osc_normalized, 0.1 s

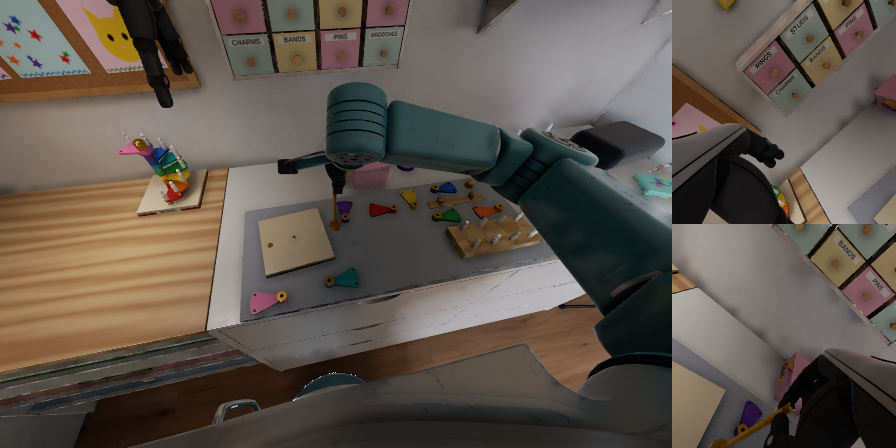R 478 -90 217, 6 -2 -100, 99 -15 7, 0, tips 18 36 106, 19 53 108, 7 45 63. L 534 135 408, 0 0 -100, -100 0 0, 96, tips 15 12 123, 21 -106 124, 4 -106 125. Base. Head -12 52. Camera 132 -16 537, 60 -13 -79, -21 -98 0

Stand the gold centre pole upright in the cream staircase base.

[0.025, 0.117, -0.015, 0.000, 0.000, 0.000, 0.99, 0.000, 0.000, 0.000, 0.000, 0.000, 0.000, 0.000, 0.000, 0.000, 0.000, 0.000, 0.000, 0.000, 0.000, 0.000, -1.00, 0.000, 0.000, 0.000, 0.000, 0.000, 0.000, 0.000, 0.000, 0.000, 0.000, 0.000, 0.000, 0.000, 0.000]
